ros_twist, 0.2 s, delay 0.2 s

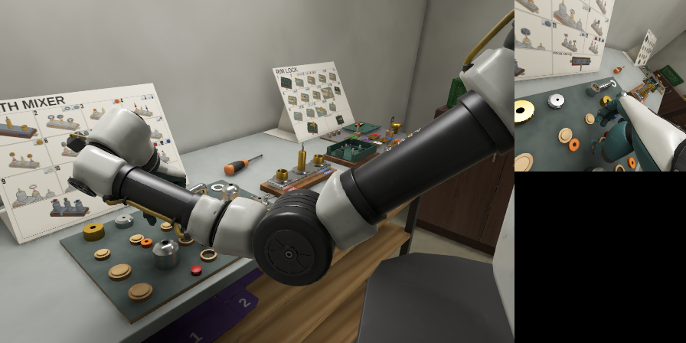R 576 -283 73, 0 0 -100, 13 -99 0, 32, tips 15 23 124, 24 70 125, 6 70 126, -10 40 66, -22 39 60. Base. Camera 165 221 434, 34 -85 -39, -93 -37 2

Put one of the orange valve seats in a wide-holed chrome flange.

twist: {linear: {x: 0.015, y: 0.032, z: -0.016}, angular: {x: 0.00, y: 0.00, z: 0.00}}
gripper: {position: 0.032}
thumb: {thumb_x: 0.000, thumb_y: 0.000, thumb_z: 0.000}
index: {index_x: 0.000, index_y: 0.000, index_z: 0.000}
middle: {middle_x: 0.000, middle_y: 0.000, middle_z: 0.000}
ring: {ring_x: 0.000, ring_y: 0.000, ring_z: 0.000}
little: {little_x: 0.000, little_y: 0.000, little_z: 0.000}
cmd_vel: {linear: {x: 0.000, y: 0.000}, angular: {z: 0.00}}
